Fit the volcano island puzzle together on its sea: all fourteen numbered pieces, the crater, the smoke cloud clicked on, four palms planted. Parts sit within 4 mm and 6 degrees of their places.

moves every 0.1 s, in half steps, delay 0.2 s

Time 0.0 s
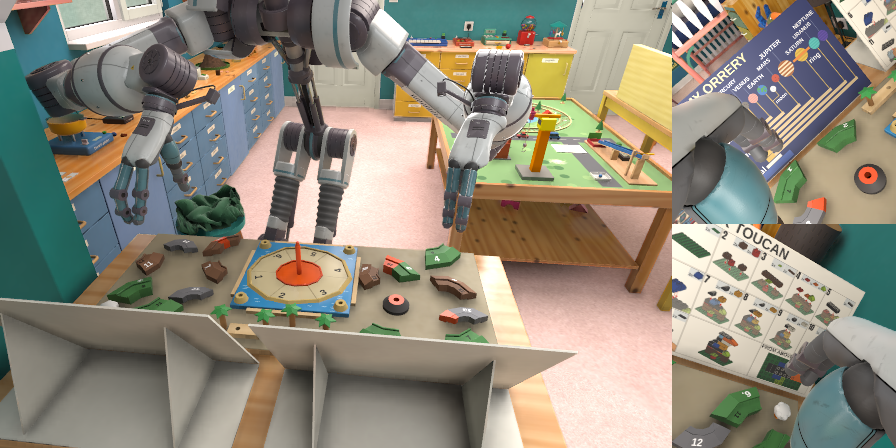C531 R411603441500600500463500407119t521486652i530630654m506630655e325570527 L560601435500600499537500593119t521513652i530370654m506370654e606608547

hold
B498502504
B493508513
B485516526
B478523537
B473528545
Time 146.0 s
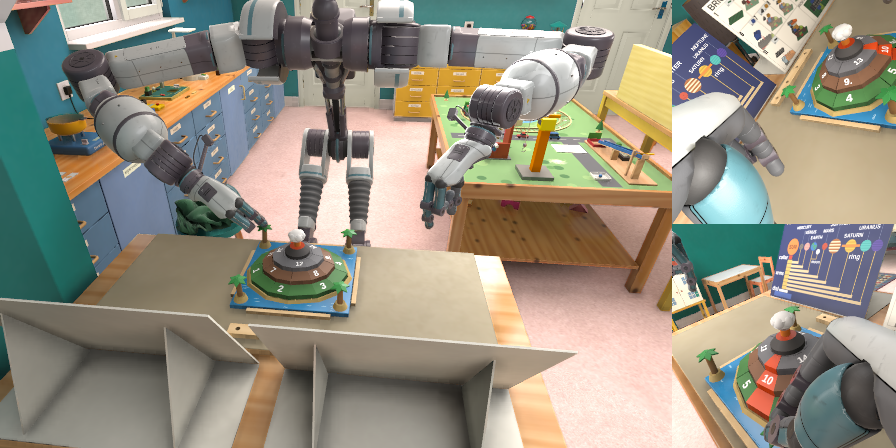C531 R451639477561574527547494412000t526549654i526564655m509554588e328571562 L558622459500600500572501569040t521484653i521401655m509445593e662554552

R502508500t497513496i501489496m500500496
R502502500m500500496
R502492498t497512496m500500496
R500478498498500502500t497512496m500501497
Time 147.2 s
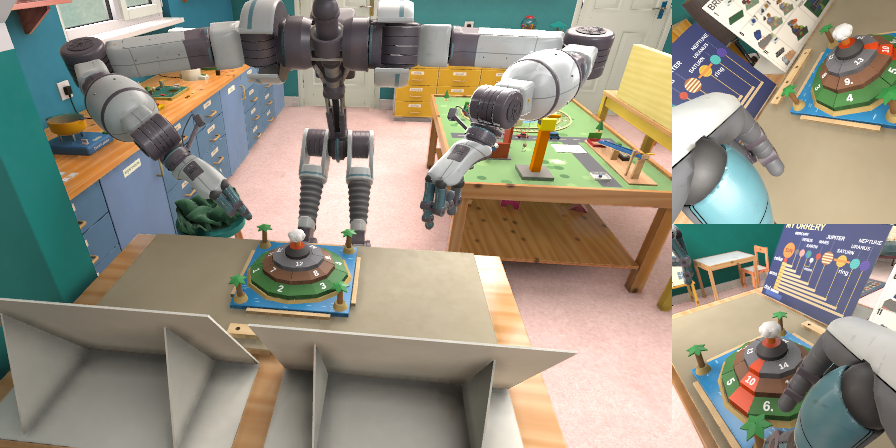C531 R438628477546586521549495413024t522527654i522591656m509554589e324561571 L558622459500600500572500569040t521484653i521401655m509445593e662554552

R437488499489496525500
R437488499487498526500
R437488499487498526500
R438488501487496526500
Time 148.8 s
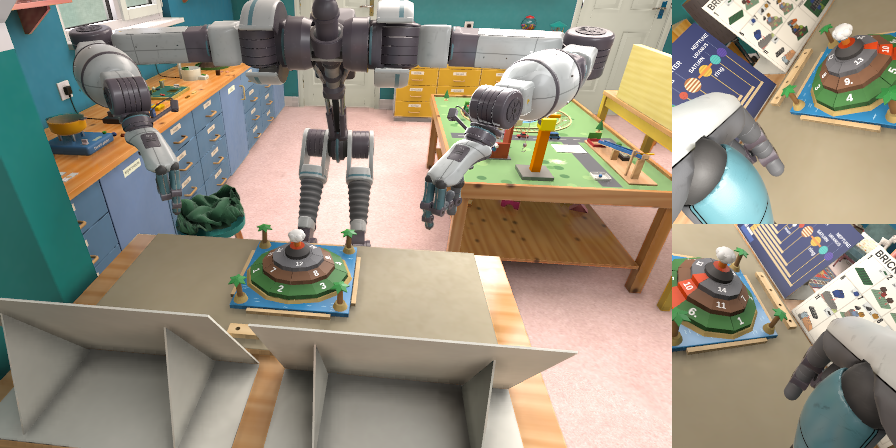C531 R401622476500600499556499417040t521517654i521599655m508554592e322556590 L558622459500600500572501569040t521484653i521401655m509445593e662554552

hold
hold
hold
hold
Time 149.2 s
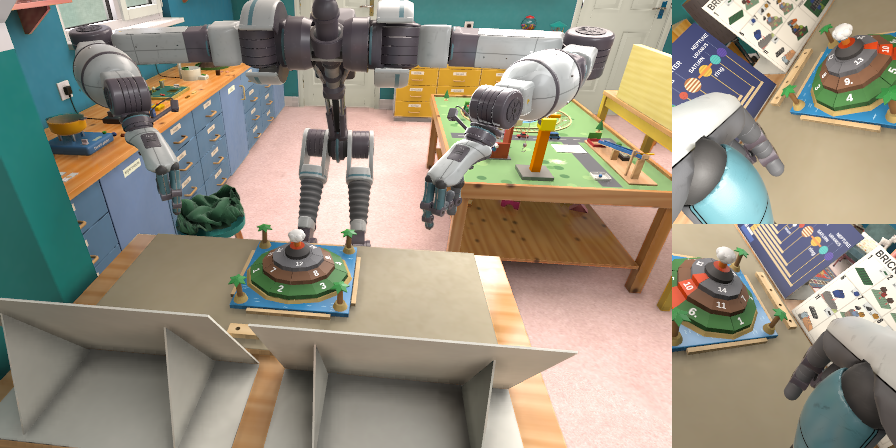C531 R401622476500600499556500417040t521517654i521599655m508554592e322556590 L558622459500600500572501569040t521484653i521401655m509445593e662554552

hold
hold
hold
hold
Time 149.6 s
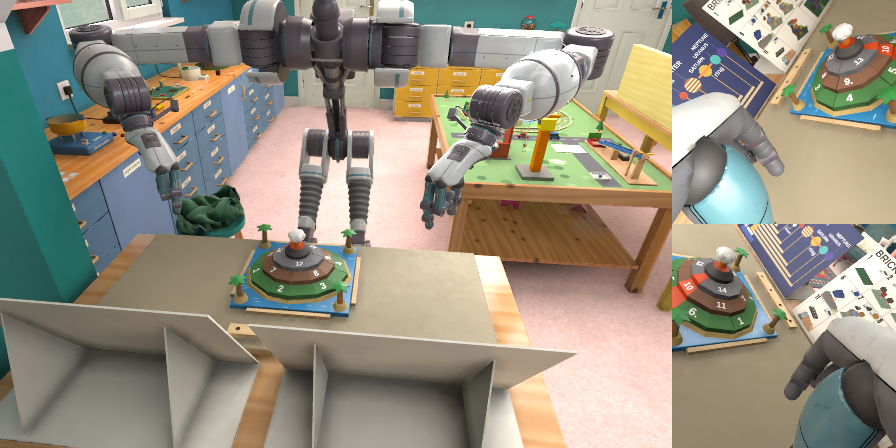C531 R401622476500600499556500417040t521517654i521599655m508554592e322556590 L558622459500600500572501569040t521484653i521401655m509445593e662554552

done
